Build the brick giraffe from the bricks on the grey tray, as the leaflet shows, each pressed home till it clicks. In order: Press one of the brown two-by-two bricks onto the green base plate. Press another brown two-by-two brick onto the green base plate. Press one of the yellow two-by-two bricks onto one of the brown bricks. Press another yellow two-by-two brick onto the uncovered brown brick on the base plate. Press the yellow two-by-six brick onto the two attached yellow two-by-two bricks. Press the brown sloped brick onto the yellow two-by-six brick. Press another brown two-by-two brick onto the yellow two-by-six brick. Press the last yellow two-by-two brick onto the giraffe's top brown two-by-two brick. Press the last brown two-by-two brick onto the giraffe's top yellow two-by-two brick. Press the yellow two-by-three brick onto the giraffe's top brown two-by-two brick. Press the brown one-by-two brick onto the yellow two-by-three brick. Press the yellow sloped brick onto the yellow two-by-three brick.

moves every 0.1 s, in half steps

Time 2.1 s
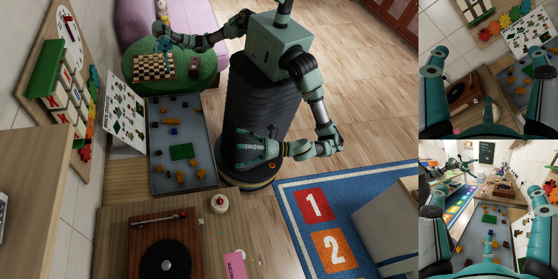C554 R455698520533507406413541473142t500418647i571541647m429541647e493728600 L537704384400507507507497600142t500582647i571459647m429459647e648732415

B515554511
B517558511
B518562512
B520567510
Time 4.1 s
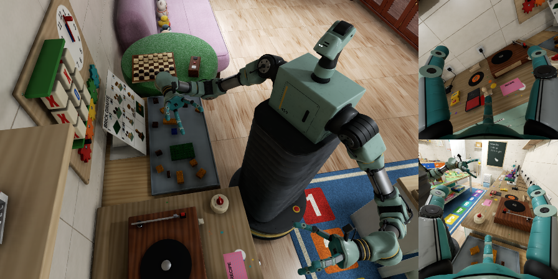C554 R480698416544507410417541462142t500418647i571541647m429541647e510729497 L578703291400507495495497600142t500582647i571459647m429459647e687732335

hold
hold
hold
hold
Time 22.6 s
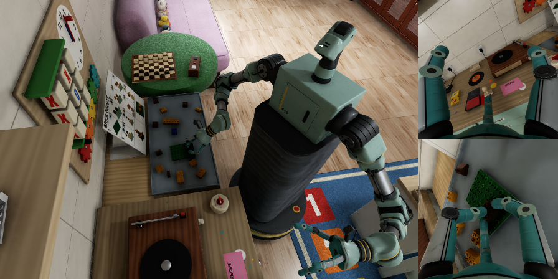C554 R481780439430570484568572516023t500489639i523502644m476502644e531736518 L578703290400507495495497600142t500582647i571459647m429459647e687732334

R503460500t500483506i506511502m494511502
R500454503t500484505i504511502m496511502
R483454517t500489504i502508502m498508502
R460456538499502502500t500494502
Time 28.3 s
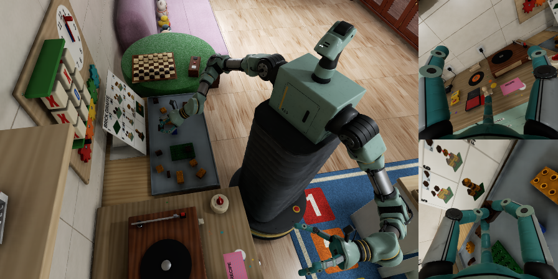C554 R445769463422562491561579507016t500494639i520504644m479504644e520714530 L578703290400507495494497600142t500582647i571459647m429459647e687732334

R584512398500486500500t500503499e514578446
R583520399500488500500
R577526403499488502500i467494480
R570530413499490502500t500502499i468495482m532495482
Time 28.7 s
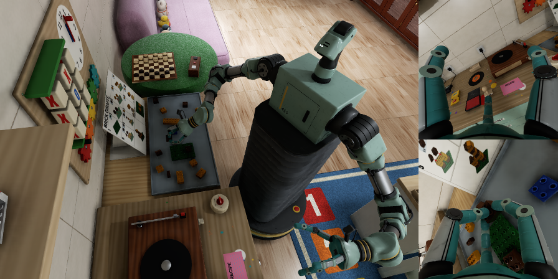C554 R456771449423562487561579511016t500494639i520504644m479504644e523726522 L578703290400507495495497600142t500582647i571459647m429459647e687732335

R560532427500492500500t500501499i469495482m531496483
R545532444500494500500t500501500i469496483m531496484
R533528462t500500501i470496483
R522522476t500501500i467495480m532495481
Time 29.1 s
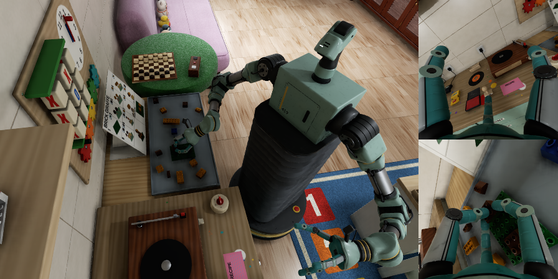C554 R464776437423562483560579513016t500493639i520504644m479504644e527734515 L578703290400507495495497600142t500582647i571459647m429459647e687732335

Ri469496483m532495482
Rt500499501i470497484m530497484
Rt500498501
Ri471497485m529498485
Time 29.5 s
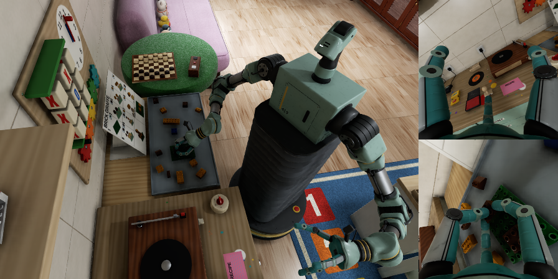C554 R466778435423562483560579514016t500493639i520504644m479504644e527736514 L578703290400507495495497600142t500582647i571459647m429459647e687732335

R503500500t500497501i471498485
Rm531497484
R503502500501500496500t500499501i468496481m532496482
R502506501504500488500t500501501i465494479m534494480
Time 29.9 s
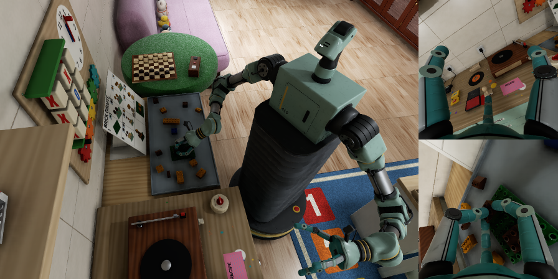C554 R466779435424562483560578514017t500492639i520504644m479504644e527736514 L578703290400507495495497600142t500582647i571459647m429459647e687732335

R500508500505500486500t500502500i464493477m536494478
R500508500i465494478
R503508500t500499500i467496481m533496481
R503506500t500498501i468497483m531497483
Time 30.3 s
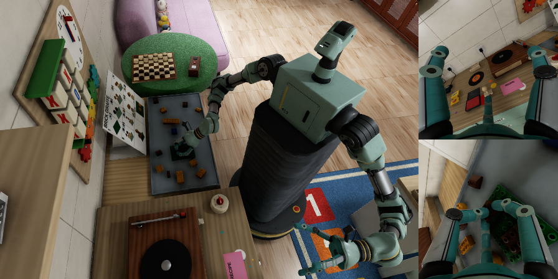C554 R465780435427567484565575515016t500493639i520504644m480504644e526735513 L578703290400507495495497600142t500582647i571459647m429459647e687732335

R506506499t500497502i469498484m530497484
R504508498i469497483m532497483
R506512499i467496481m533496480
R507518500i468497483m532496482
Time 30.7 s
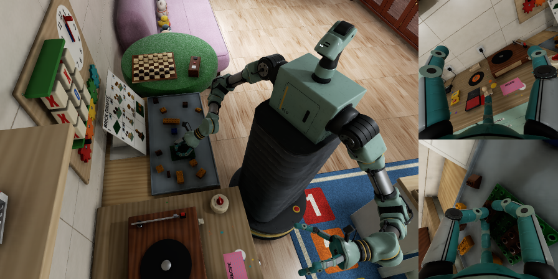C554 R465781435427567484565575515017t500493639i520504644m480504644e526735513 L579703290400507495495497600142t500582647i571459647m429459647e687732335

R509524501m531497483
R510530500m532497483
R512530501i467497481m533497481
R512532501t500499501i465496478m535496479
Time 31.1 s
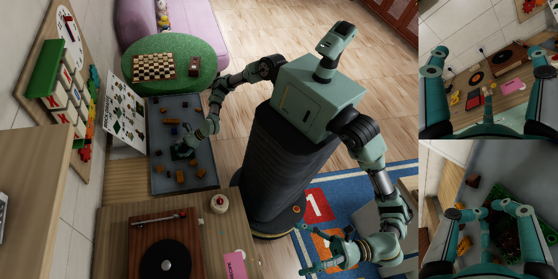C554 R466782436426566484564575515017t500492639i520503644m480503644e527736513 L579703290400507495495497600142t500582647i571459647m429459647e687732334

R509532501t500508495i471492482m529492483
Rt500510494i469492481m531492481
R507522500t500512494i467492480m532492480
R503506500t500513494i467493480m533493480
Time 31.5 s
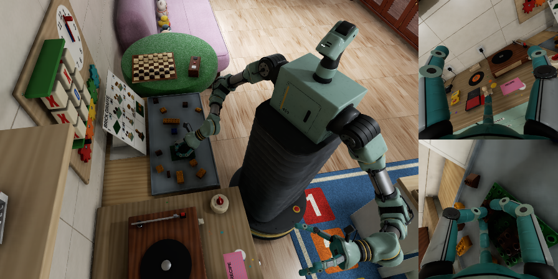C554 R466783436426565484563576514018t500490639i521500643m479500643e527736513 L579703290400507495495497600142t500582647i571459647m429459647e687732334

R503498500
R503498500i467493479
Ri467492479m533492479
hold
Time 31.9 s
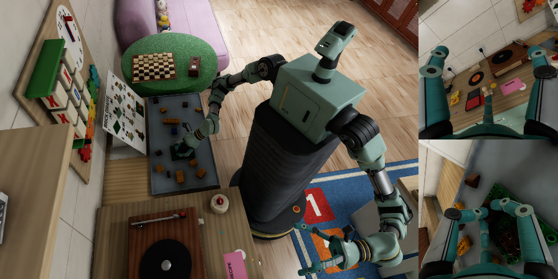C554 R466782436427566484565575515017t500492639i520501643m480501643e526736513 L578703290400507495495497600142t500582647i571459647m429459647e687732334

hold
Rt500510494m532491480
Rt500509494i468491480
R504500498t500505498i483494492m517495492
R504496498t500501500i499500500m501500500
R503490500t500499500i501501500m499501500
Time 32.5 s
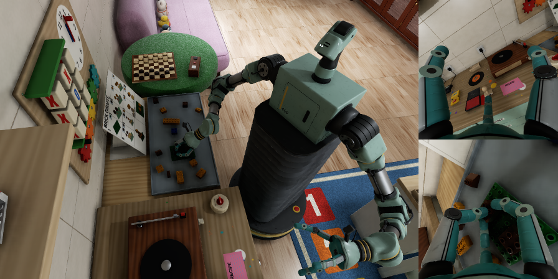C554 R466782435427567484565574515019t500491640i522502644m478502644e526736513 L578703290400507495495497600142t500582647i571459647m429459647e687732335

R503486500t500497500i502502500m498501500
R503478500t500496500i502502499m498501499
R504472501t500487503i506506500m494507500
R504464501t500482505i507511502m493511502
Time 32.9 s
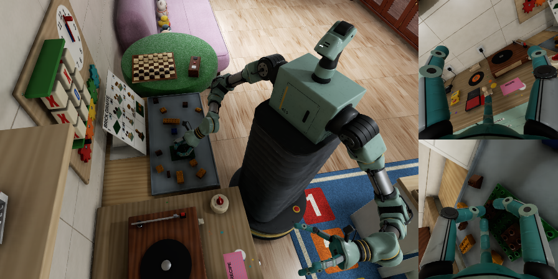C554 R466779436427567484565574515030t500483641i526506644m474506644e526735513 L578703290400507495495497600142t500582647i571459647m429459647e687732335

R503458500t500483505i505511502m495511502
R498452513500504500500t500488504m498508502
R488454541500510500500t500493502i501504501
R478460568500520500500m499503501
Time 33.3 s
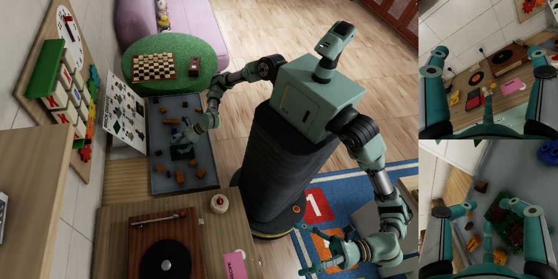C554 R465772439427567486566574513049t500468646i529515646m471516646e524733515 L578703290400507495495497600142t500582647i571459647m429459647e687732335

R470468589500532503500t500498501i500502501
R466474601500542503500
R465478603500548503500i500501500
R466482601500552503500
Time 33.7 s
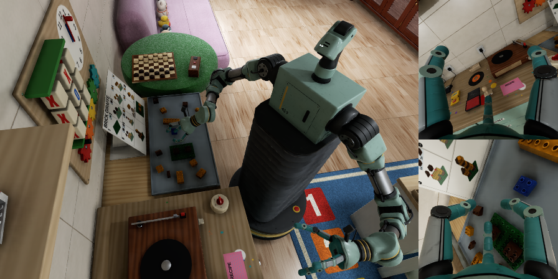C554 R459768455425566502566575499051t500466647i529517647m470517647e525729521 L578703291400507495495497600142t500582647i571459647m429459647e687732335

R466488599500554503500
R468490595502554504500
R469492594502554504500
R470494592502552504500
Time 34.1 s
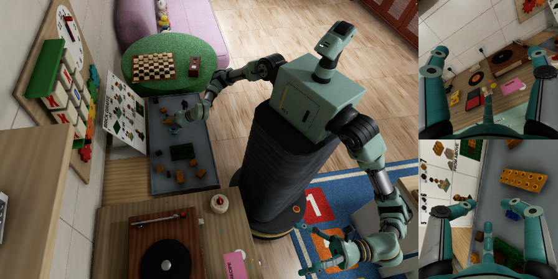C554 R453767471428565523562576480052t500466647i529517647m470517647e527730521 L578703290400507495495497600142t500582647i571459647m429459647e687732335

R468498593502552504500
R469500591502552504500
R469502591502552504500
R469504591502554504500
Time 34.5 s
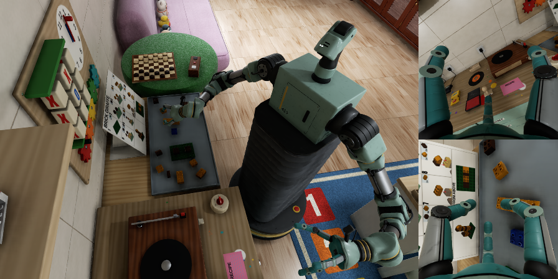C554 R448767486436563543553577465052t500466647i529517647m470517647e527732519 L578703290400507495495497600142t500582647i571459647m429459647e687732335

R468508593503554502500
R469514591503550502500
R470520587502546501500
R476522574500538503500
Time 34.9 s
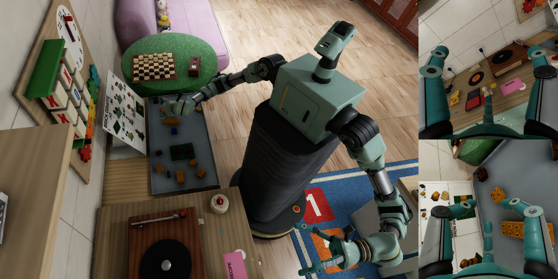C554 R442770501449562560541578453052t500466647i529517647m470517647e526734515 L578703290400507495495497600142t500582647i571459647m429459647e687732335

R482524559502526501500
R489520539502516501500
hold
R501504508
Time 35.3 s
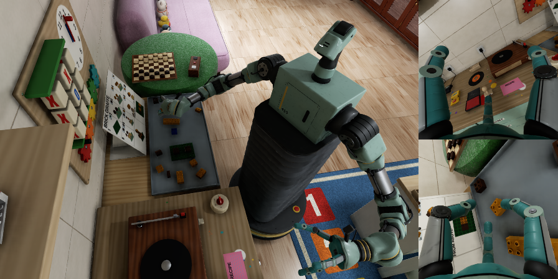C554 R440773507455562565536579450052t500466647i529517647m470517647e524734513 L578703290400507495495497600142t500582647i571459647m429459647e687732335

hold
hold
R502510504
R499522509499500502500
R496532512
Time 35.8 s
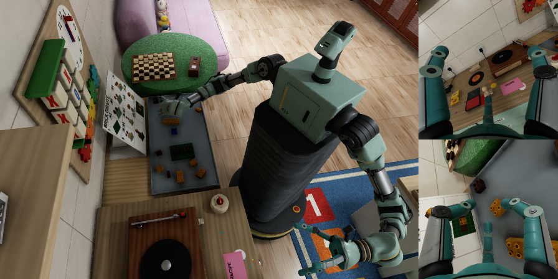C554 R440774508455561565535579450052t500466647i529517647m470517647e524733513 L578703290400507495495497600142t500582647i571459647m429459647e687732335

R495538514
R495534514
R497526510
R501514506
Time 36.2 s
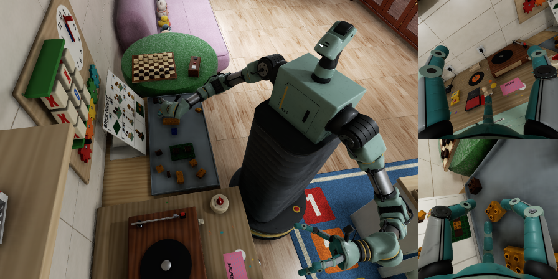C554 R438780510455561565535579449052t500466647i529517647m470517647e523733514 L578703290400507495495497600142t500582647i571459647m429459647e687732335

R503506502
hold
hold
hold
Rt500509500i493496500m507496500
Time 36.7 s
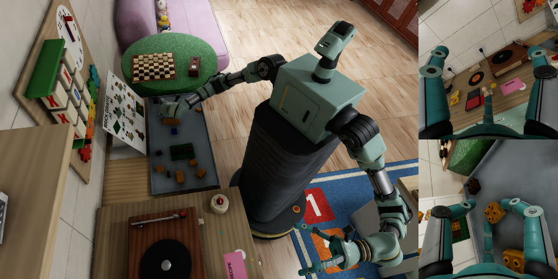C554 R438781510455561564535579449051t500467647i529517647m470517647e523733514 L578703290400507495495497600142t500582647i571459647m429459647e687732335

Rt500512500i490494500m511494500
Rt500512500i490494500m511494500
Rt500506500i495497500m505497500
Rt500502499i496498498m504498498
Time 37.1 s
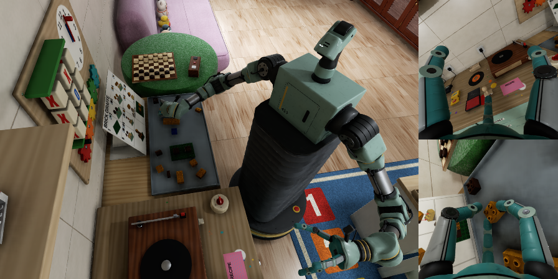C554 R438781510455562564535579449031t500479647i523512647m478512647e523733514 L578703290400507495495497600142t500582647i571459647m429459647e687732335

Rt500509495i485493492m515492492
Rt500517491i476487486m524487486
Rt500521488i469484480m531484480
R506496499t500517489i466486477m534486477
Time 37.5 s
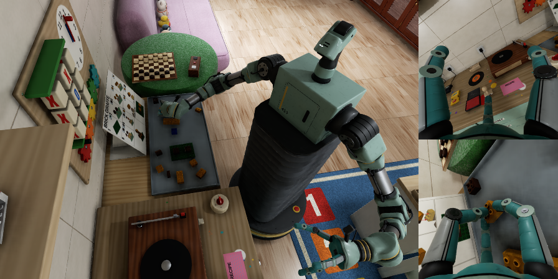C554 R438781510455562564535579449016t500494639i521504644m479503644e523733514 L578703290400507495495497600142t500582647i571459647m429459647e687732335

R506492499t500509495i469490481m531490481
R506486499t500502500i473494486m527494486
R506478499t500501500m527495486
R507466493500498500500t500501500i474495487
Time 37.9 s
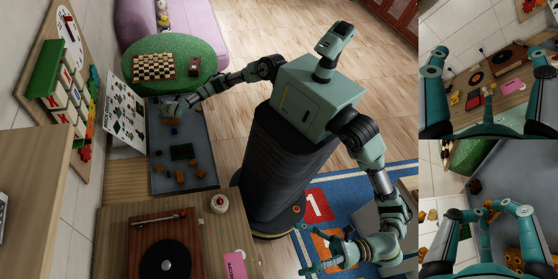C554 R438779510455562564535579449016t500494639i521504644m479503644e523732514 L578703290400507495495497600142t500582647i571459647m429459647e687732335

R516450482500492500500t500501500i475496488m526496487
R527442463500484500500t500499500i476497488m525497488
R542442442500472500500t500499501i476498489m524498489
R555450424500462500500t500498501i477498490
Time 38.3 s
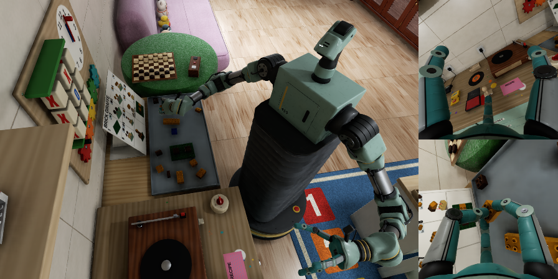C554 R442771504448562559540579453016t500493639i521504644m479503645e525732517 L578703290400507495495497600142t500582647i571459647m429459647e687732335

R562462414500454500500i476498489
R566472409500452500500m524499489
R565480406500452500500i476499489
R565486406500452500500
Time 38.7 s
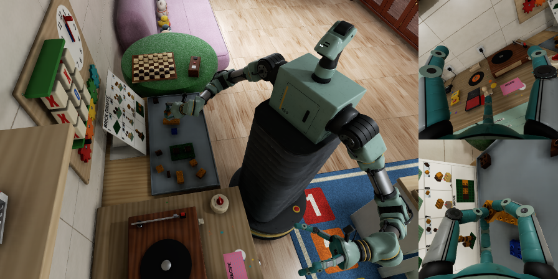C554 R450767491436562546549579463017t500493639i521504644m479503645e530732521 L578703290400507495495497600142t500582647i571459647m429459647e687732335

R563490405500450500500
R565494406500450500500m525499489
R565498406500450500500i475498488m526499488
R566500405500452500500m525499488
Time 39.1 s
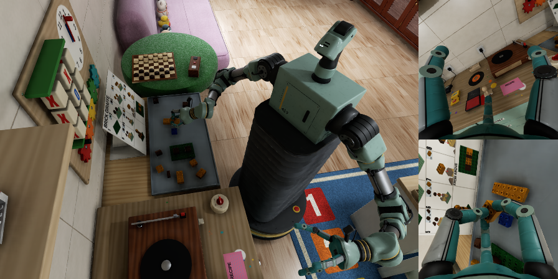C554 R460766474425562525558579479017t500493639i521504644m479504645e531731524 L578703290400507495495497600142t500582647i571459647m429459647e687732335

R565504404500452500500t500498502i476499489
R565506404500450500500
R566510402500450500500t500497502
R566514402500450500500m525499489
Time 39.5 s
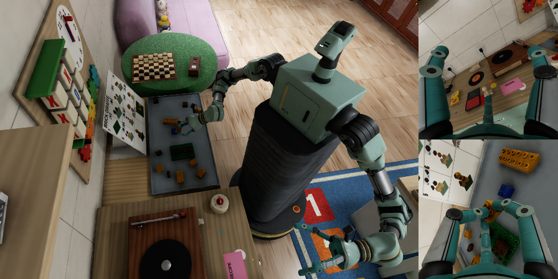C554 R469767459421561505561579496017t500493640i521505644m479504645e532731524 L578703290400507495495497600142t500582647i571459647m429459647e687732335

R566518402500452500500t500496502i476499489m525500489
R561522408500456500500m524500489
R554526418500462500500t500495503i477500490
R544526433500472500500i476500490
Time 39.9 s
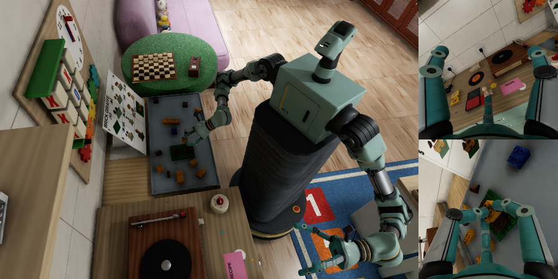C554 R478771444422562487561579510017t500493640i521505644m479504645e531733521 L578703290400507495495497600142t500582647i571459647m429459647e687732334

R533524450500482500500t500496503i475499489m526500488
R523518468500490500500
Rt500495503i476500489m525500489
Rt500494503m524500489
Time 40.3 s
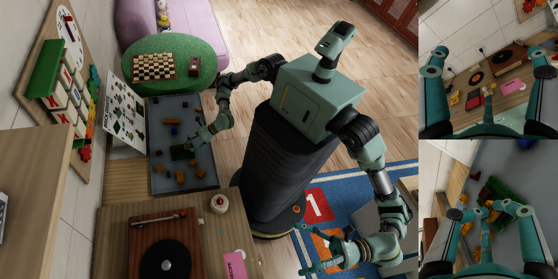C554 R481774439423562483560579514017t500493640i521505645m479504645e532736519 L578703290400507495495497600142t500582647i571459647m429459647e687732334

Rt500493503i477501490m524501490
Rt500492504i478501491m523502491
R503500500m523502490
Rt500494503i475499488m526500488
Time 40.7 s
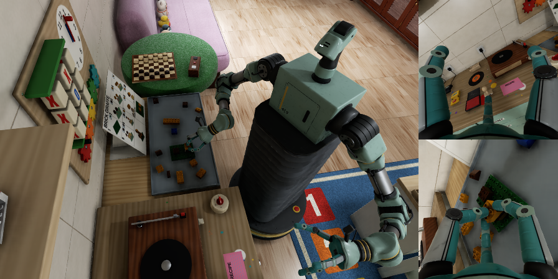C554 R481774439423562483560579514017t500492640i521505645m479505645e532736518 L578703290400507495495497600142t500582647i571459647m429459647e687732334

R503502500500498500500
R503506502
R503508502501496498500
R503510502i474500488
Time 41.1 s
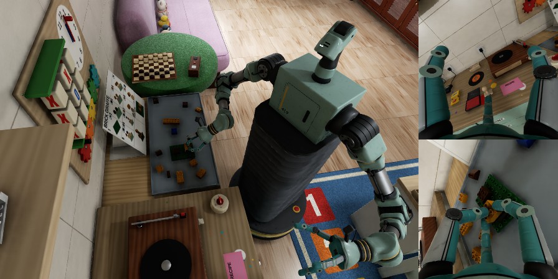C554 R481774439423562482560579514017t500492640i521505645m479505645e532735519 L578703290400507495495497600142t500582647i571459647m429459647e687732334

R504508501
R506506499
R506506499t500494504m526500487
R504508498
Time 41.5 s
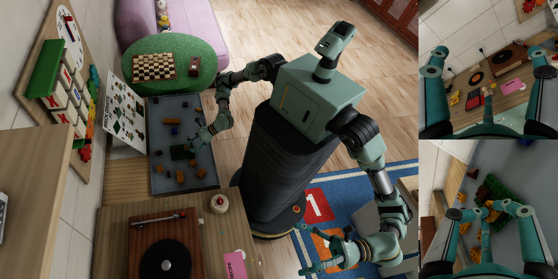C554 R481776439424562482560578515017t500492640i521505645m479505645e532735520 L578703290400507495495497600142t500582647i571459647m429459647e687732334

R506512499m527500487
R507518500
R509524501t500493504
R510530500m526500488
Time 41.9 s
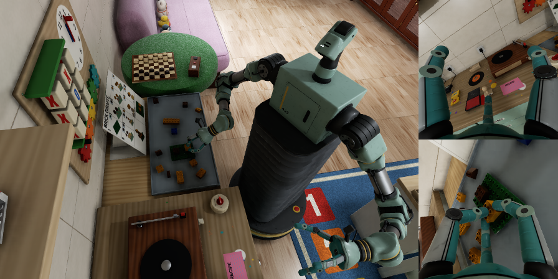C554 R481777439423561482559579515017t500492640i521504644m479504645e532735519 L579703290400507495495497600142t500582647i571459647m429459647e687732334

R510532500
R510532500i473501487m527501487
R509532501501500496500t500503498i478496489m523496489
Rt500506497i476496488m525496488
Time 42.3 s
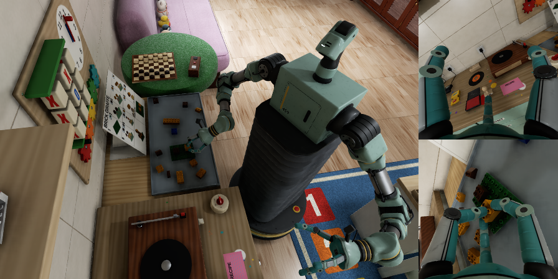C554 R482778439422560481558580514018t500490640i521501643m479501644e533736520 L579703290400507495495497600142t500582647i571459647m429459647e687732334

R507520500t500509496i473495486m528495486
R503504500t500513493i469494482m532494481
R501496498t500515492i467493480m534493479
R501496498t500514492
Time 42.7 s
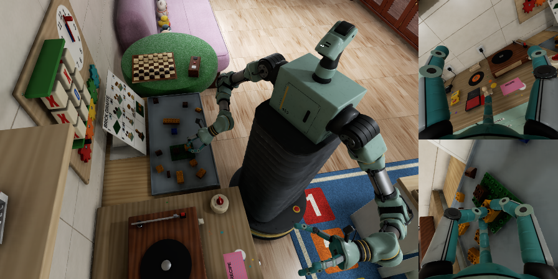C554 R481778439423561481560579514017t500491640i520500643m480500643e533735520 L578703290400507495494497600142t500582647i571459647m429459647e687732334

Rt500512493i468493481m533493480
Rt500510494i469493481m531493481
Rt500509495i470493483m530494482
Ri471494483m530494483
hold
R504498498t500504498i485495493m515495493
R504494498t500499500i500499500m500499500
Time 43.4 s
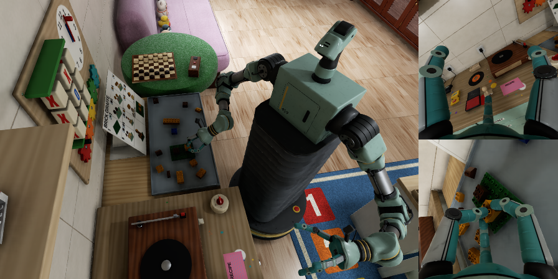C554 R481777439424562482561578515017t500491640i521501643m479500644e532735519 L578703290400507495495497600142t500582647i571459647m429459647e687732334

R503490500t500498500i501500500m499500500
R503484500t500497500i502501500m498501500
R503478500t500497500i502502499m498502499
R504472501t500488503i506507501m494507501
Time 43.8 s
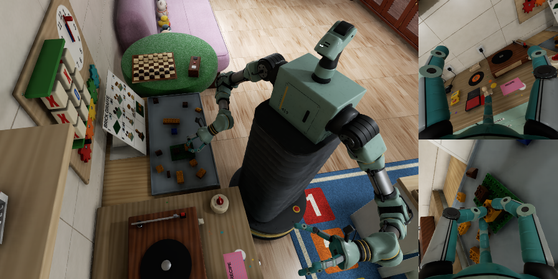C554 R481776439424562482561578515022t500489640i523502644m477501644e532735520 L578703290400507495495497600142t500582647i571459647m429459647e687732334

R504464501t500484505i506511502m494511502
R503456500t500484505i504511502m496511502
R507454490501496498500t500489504i502508502m498509502
R516456475502490497500t500494502i501505501
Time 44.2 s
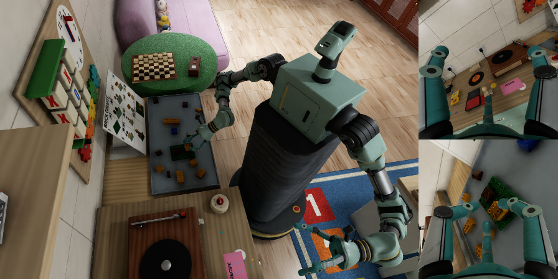C554 R481771439424562482561578515043t500472645i528512646m472512646e531734520 L578703290400507495495497600142t500582647i571459647m429459647e687732334

R526466457502480494500t500496501
R531476446503472490500m500502500
R534490439505464486500
R536502437506460485500
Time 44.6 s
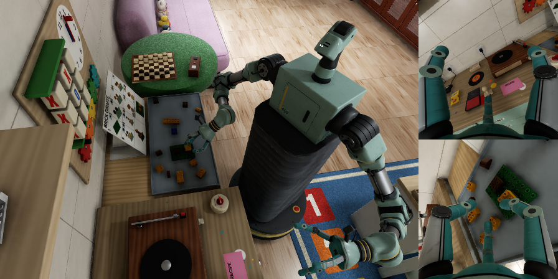C554 R485766432430566473562575524049t500467646i529516646m472516647e527734517 L578703290400507495495497600142t500582647i571459647m429459647e687732334

R533516440507460487500
R531528446507464487500
R526534457504472491500
R521536468503482492500
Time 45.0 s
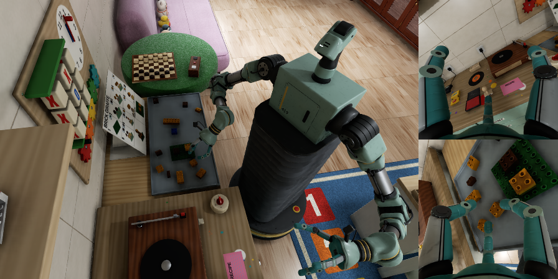C554 R490768423440571464561570537049t500467646i529516646m472517647e523732514 L578703290400507495495497600142t500582647i571459647m429459647e687732334

R514528481502490497500
R510518490501494498500
hold
hold
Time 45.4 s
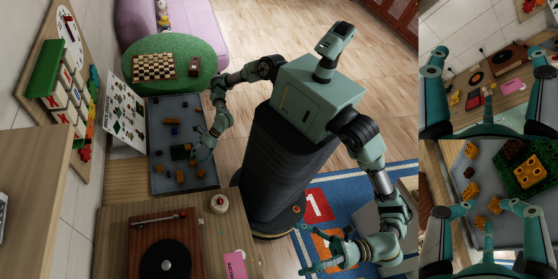C554 R491773420444573461560568542049t500467646i529516646m472517647e523733513 L578703290400507495495497600142t500582647i571459647m429459647e687732335

hold
hold
R500510497t500502499i497499499m503498499
R494522495t500507498i491495497m510494497
R490534490t500503499i496498499m504497499
